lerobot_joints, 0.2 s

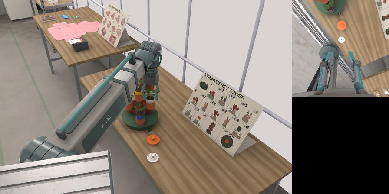R joints 40 101 49 49 0 -100 -30, 473 -351 1059, 0 0 -100, -17 -99 0, 40. Torso joints 694. Base. Camera -430 -174 1729, 79 -14 -59, -18 -98 -2
{"j1.pos": 39.7, "j2.pos": 100.5, "j3.pos": 49.2, "j4.pos": 49.3, "j5.pos": 0.0, "j6.pos": -100.5, "j7.pos": -30.1, "grip.pos": 42, "t1.pos": 694.4, "forward.pos": 0.0, "left.pos": 0.0, "turn_left.pos": 0.0}

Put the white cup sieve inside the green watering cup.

{"j1.pos": 43.2, "j2.pos": 95.2, "j3.pos": 29.0, "j4.pos": 29.1, "j5.pos": 0.0, "j6.pos": -95.2, "j7.pos": -30.2, "grip.pos": 42, "t1.pos": 694.4, "forward.pos": 0.1, "left.pos": 0.0, "turn_left.pos": 0.0}
